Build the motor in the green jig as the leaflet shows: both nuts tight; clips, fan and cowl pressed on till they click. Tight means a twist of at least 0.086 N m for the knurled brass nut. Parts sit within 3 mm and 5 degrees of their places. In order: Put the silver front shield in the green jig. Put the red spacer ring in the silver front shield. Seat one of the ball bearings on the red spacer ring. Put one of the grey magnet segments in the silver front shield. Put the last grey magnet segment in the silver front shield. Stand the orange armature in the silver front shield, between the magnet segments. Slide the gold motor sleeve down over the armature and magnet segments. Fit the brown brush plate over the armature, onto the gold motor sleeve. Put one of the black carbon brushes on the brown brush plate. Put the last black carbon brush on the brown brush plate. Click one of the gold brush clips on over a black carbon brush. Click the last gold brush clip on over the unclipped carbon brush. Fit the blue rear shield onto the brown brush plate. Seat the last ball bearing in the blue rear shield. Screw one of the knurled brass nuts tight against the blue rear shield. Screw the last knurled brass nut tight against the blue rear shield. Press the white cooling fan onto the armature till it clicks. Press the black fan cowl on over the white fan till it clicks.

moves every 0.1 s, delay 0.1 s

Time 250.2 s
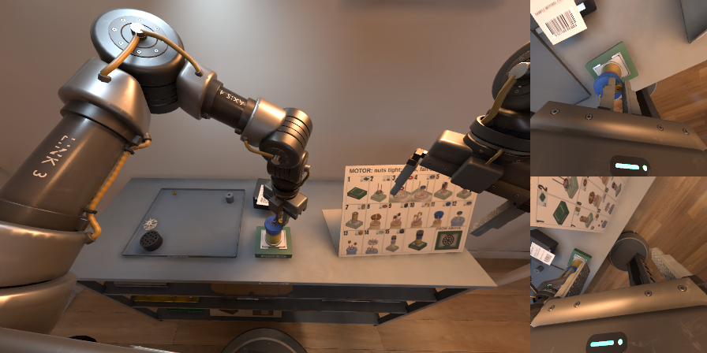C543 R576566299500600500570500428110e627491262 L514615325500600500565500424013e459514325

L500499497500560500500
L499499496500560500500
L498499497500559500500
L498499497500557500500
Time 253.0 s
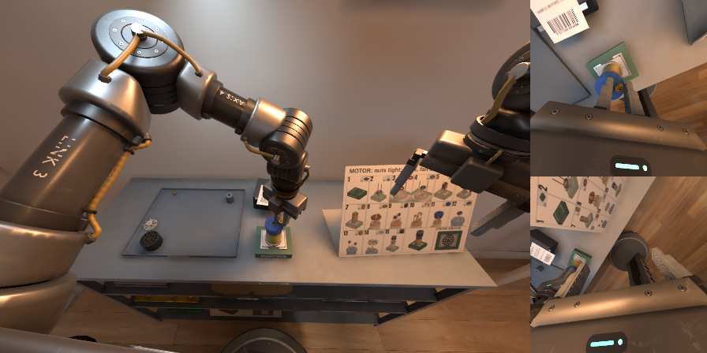C543 R576566299500600500570500428110e627491262 L513615326500600500576500435020e458515325

L500500500500512500500
L502499498500541500500e507490493
L502499498500556500500
L501499497500556500500
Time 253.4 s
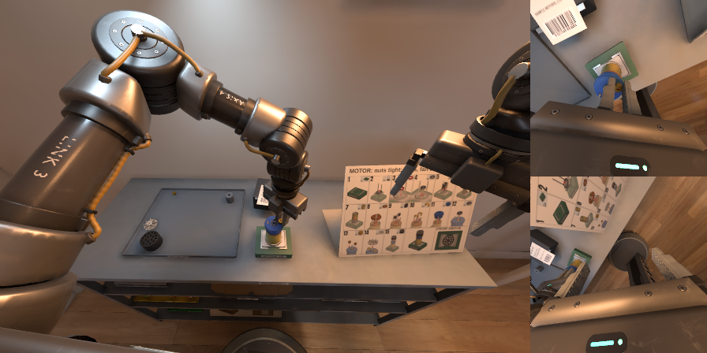C543 R576566299500600500570500428110e627491262 L514615325500600500565500424014e459514324

L500499498500544500500
L499499498500529500500
L499499499500521500500
L499499499500519500500
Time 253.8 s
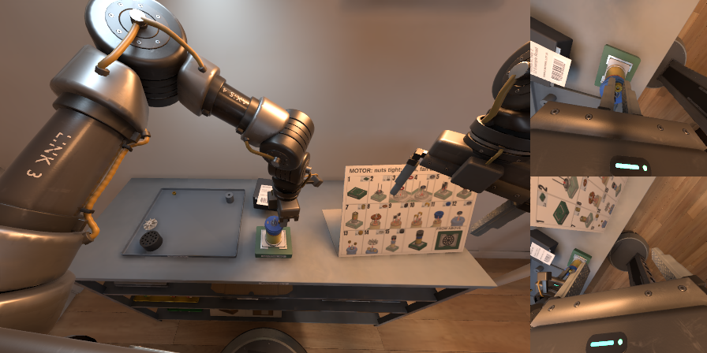C543 R576566299500600500570500428110e627491262 L514615325500600500507500400013e461511322

L499499499500519500500
L499499499500522500500e505493495
L499499498500535500500
L498499497500549500500
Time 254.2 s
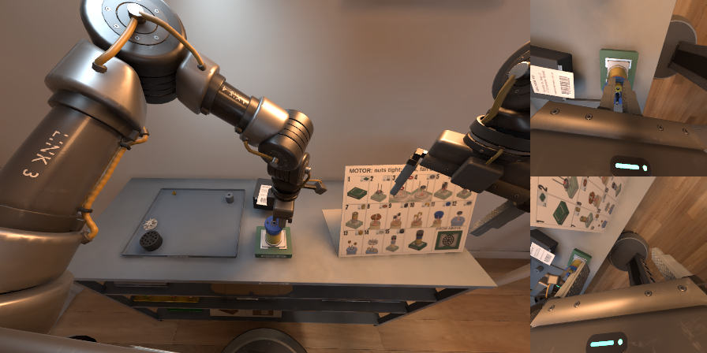C543 R576566299500600500570500428110e627491262 L514615324500600500477500403013e462509321

L498499497500557500500
L497499498500551500510
L498499499500512501507
L500499500500469501500e500503502
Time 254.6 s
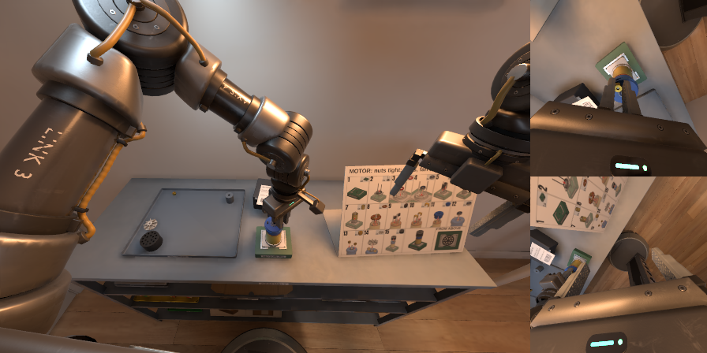C543 R576566299500600500570500428110e627491262 L513615323501600500418500442014e463506319

L502500502500446500500
L502500503500440500500
L501501503500441500500
L500500503500441500500e496509506
